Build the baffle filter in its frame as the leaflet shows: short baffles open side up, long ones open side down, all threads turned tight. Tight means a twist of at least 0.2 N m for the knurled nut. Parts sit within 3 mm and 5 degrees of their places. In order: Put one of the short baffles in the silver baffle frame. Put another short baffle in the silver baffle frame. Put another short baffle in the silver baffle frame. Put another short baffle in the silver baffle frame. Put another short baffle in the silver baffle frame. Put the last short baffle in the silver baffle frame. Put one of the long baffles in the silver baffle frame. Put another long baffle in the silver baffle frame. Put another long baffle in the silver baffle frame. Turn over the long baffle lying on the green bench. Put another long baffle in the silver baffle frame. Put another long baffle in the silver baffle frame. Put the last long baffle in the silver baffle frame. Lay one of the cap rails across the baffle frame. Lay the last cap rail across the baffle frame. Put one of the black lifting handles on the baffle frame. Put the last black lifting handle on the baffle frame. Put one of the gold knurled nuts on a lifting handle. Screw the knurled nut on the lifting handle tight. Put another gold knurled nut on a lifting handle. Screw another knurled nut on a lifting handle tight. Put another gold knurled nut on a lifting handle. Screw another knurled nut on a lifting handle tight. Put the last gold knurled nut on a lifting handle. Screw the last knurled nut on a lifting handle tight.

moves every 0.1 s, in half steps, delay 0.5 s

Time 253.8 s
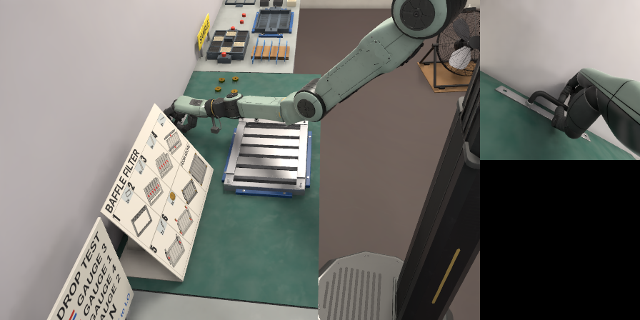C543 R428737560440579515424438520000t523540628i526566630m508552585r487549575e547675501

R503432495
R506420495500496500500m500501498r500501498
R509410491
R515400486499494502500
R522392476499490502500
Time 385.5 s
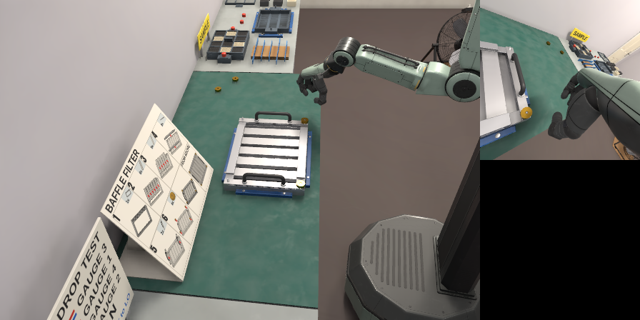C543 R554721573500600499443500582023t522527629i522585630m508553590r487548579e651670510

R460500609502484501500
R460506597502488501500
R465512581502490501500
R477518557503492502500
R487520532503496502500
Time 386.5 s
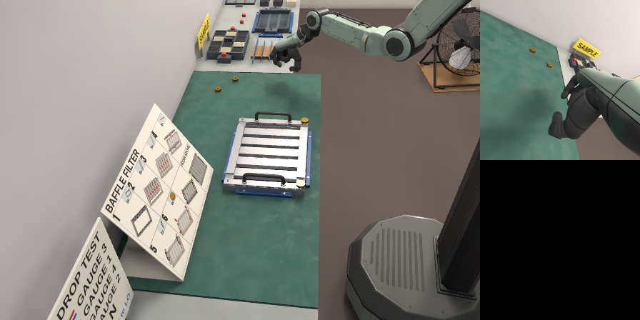C543 R536725628500600499421501562022t522527629i522585630m508553590r487548579e618657548

hold
B504500500
B514500500
B525500500
B536500500
B545500500
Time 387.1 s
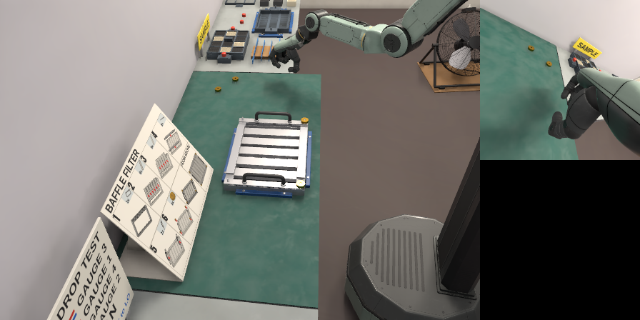C543 R535727630500600500421499562022t522527629i522585630m508553590r487548579e616656550

B551500499
B553500499
B554500499
B551500499
B546500499
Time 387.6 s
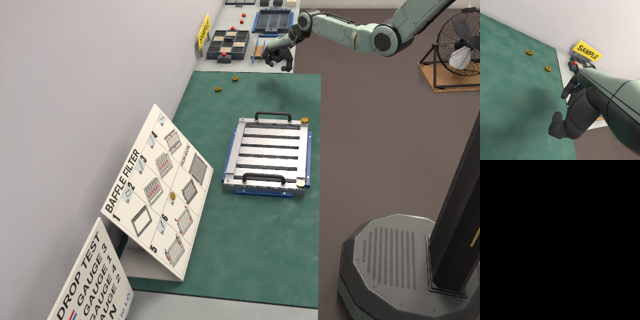C543 R526726633499600501421499562022t522527629i522585630m508553590r487548579e607656553

B538500500
B528500500
B516500500
hold
hold
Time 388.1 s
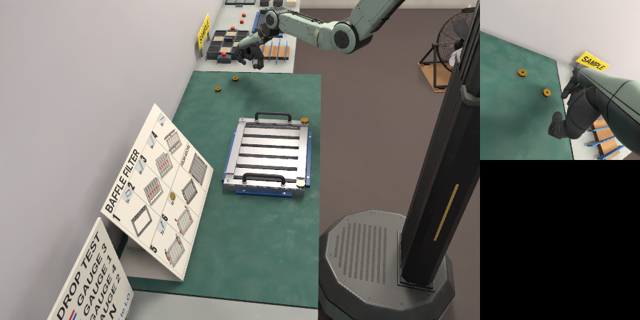C543 R498727641500600500422499562022t522527629i522585630m508553590r487548579e579656560

hold
hold
hold
hold
hold
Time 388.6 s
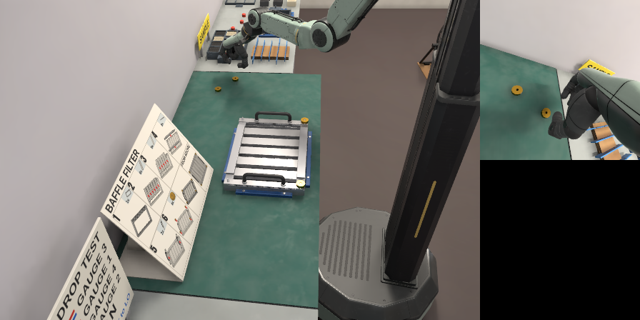C543 R485727645500600500422500562022t522527629i522585630m508553590r487548579e566656564

hold
R499522494
R495544489498498499500
R494548491
R497536498
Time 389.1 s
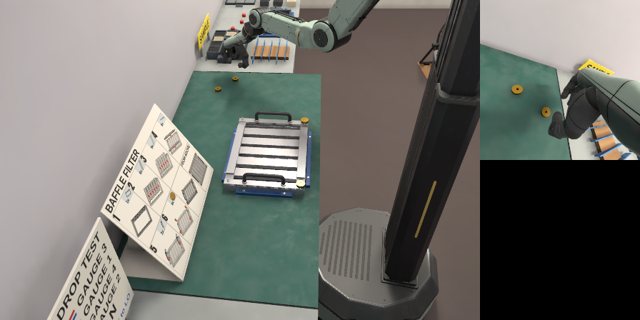C543 R485727644500600500422500562022t522527629i522585630m508553590r487548579e566656564

R501518498
hold
R501500498
hold
hold
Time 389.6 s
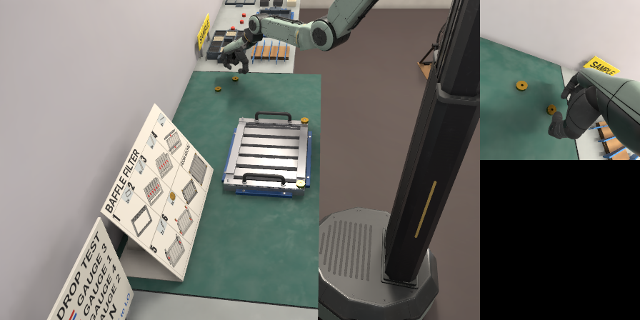C543 R484734643500600500421501561022t522527629i522585630m508553590r487548579e565655565

hold
hold
R500510503
R498520506502500501500
R497524505
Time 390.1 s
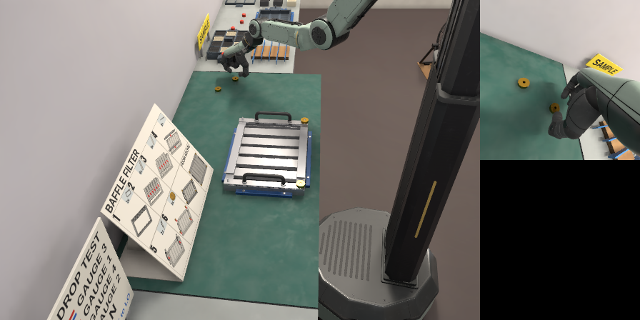C543 R485737643500600500421500561022t522527629i522585630m508553590r487548579e564655565

R500526500
R501524498
R500520500
R500510500
hold
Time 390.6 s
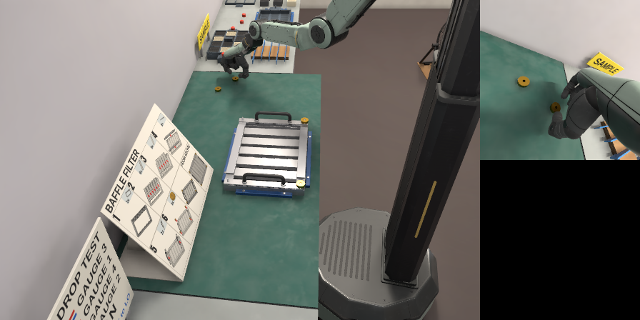C543 R484739643500600500421500561022t522527629i522585630m508553590r487548579e564654566

hold
hold
R500502500
hold
hold
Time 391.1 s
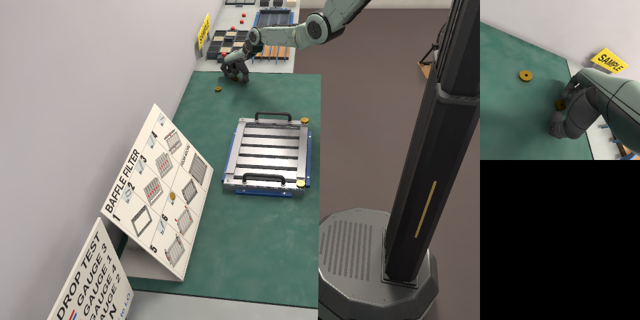C543 R484745644500600500421500561022t522527629i522585630m508553590r487548579e562652569

Rt500502500i500499501
Rt500505500i501496501
hold
Rt500504500i501495500
Ri500495500
Ri500495500
Rt499502499i500495500
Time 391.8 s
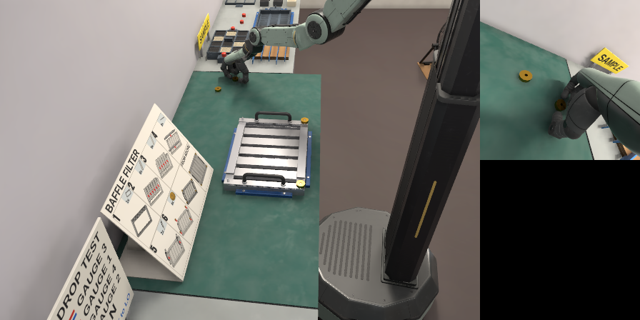C543 R484745644499600501421499561021t523528629i523584630m508553590r487548579e562652569

Rt500497499i501495500
Rt500499500i500499500
Rt500503499i500499499m500500498r500500499
Rt500507498i500498498m500499496r500500496
Rt501506498i501497498
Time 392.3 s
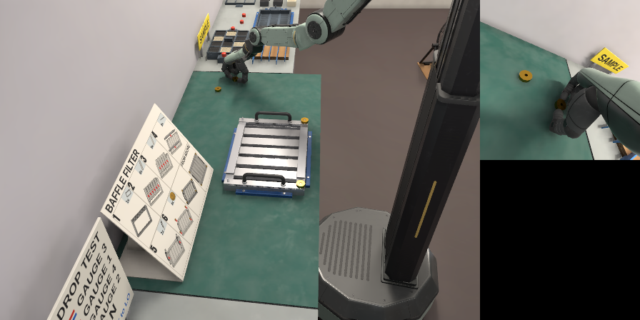C543 R484745644499600500421499561012t523533629i523576630m508553590r487548579e562652569

Rt501505498i501495498m500500496r500500496
Rt501504499m500500496r500500497
R500498500t500504499m500500496r500500497
R500486500i501494499m500500496r500501497
R501470496
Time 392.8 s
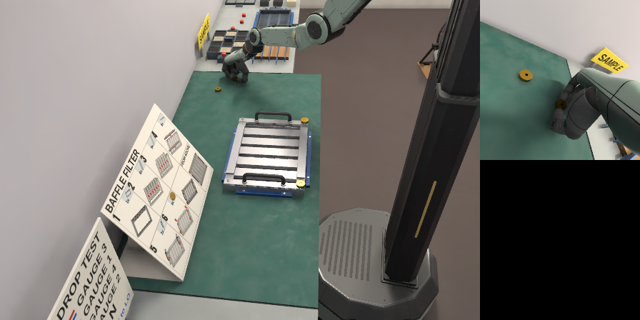C543 R484745643500600500421499561009t522535628i524575630m508552587r487548577e562652569

R501456478500488500500i501494498m500500496r500501497
R502450462500476500500
R504454439500462500500m500501497r500501497
R505464410498444499500
R507478394498434499500
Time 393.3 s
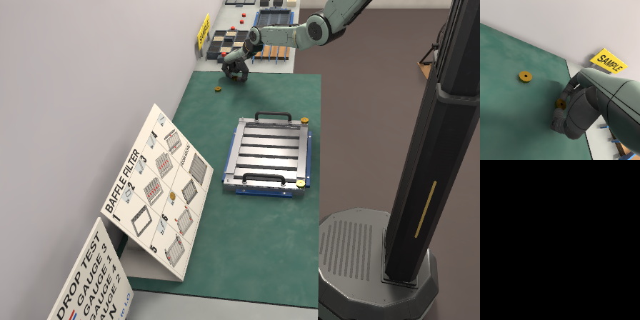C543 R484743643499600500421499562009t523535629i524575631m508552581r487549572e562652568

R506486391497432500500m500501499r500501499
R504494390497432500500
R504498390497432500500
R506500391496432499500
R506500391497432498500
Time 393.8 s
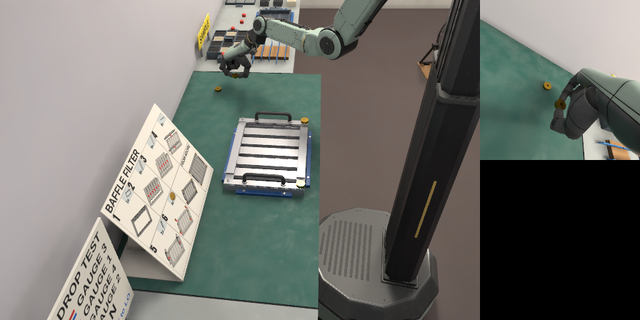C543 R485731627500600501405500530009t523535629i524575631m508553576r487550568e570660558

R506500391498432499500
R506502391497432500500
R506502401496438499500
R504502415497446498500
R502508435498460499500
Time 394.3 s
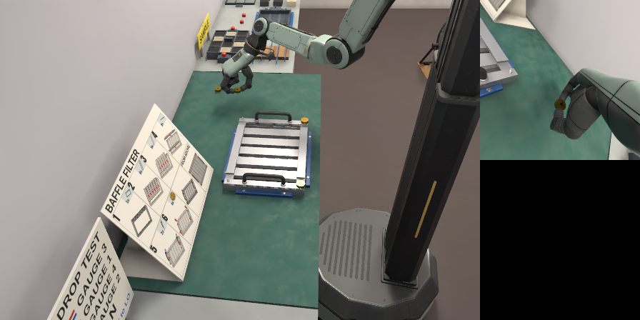C543 R487730596500600501406500466010t523535629i524575631m508554576r487551567e574663550

R500516458497474500500
R502514477496486499500
R501506491498494499500
hold
hold
